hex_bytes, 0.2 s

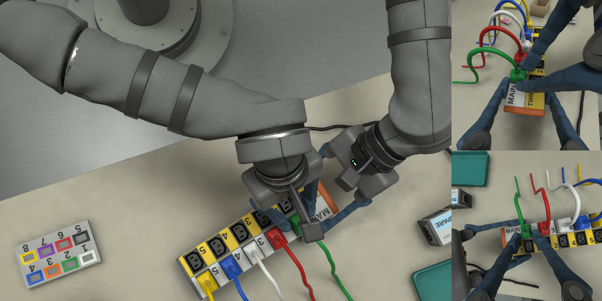R 106 785 7, 22 91 -35, -85 0 -53, 28. L 121 821 16, -55 70 -46, -52 13 84, 77. Camera 854, 0 99 13, 100 0 0

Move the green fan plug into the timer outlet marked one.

846802827800800800C6F800800800800800800745
